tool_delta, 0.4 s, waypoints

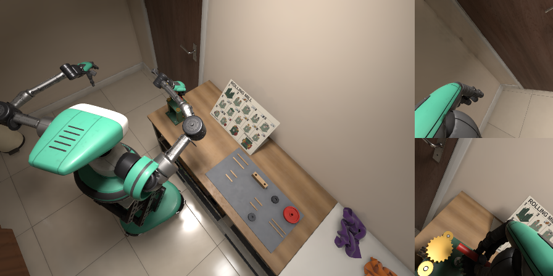R -108 955 791, 0 100 -1, 78 0 62, 9, tips 13 32 124, 24 57 126, 5 57 125, -10 43 56, -22 42 51. L -620 930 886, -1 98 21, 0 21 -98, 96, tips 15 12 123, 21 -106 124, 4 -106 125, -13 -107 122, -28 -104 102. Base. Camera 1187, 7 88 46, 100 -7 0

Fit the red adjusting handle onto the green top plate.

R513502513499501497491t502519493i498488495m500491496r500500500l501499501 L500501499
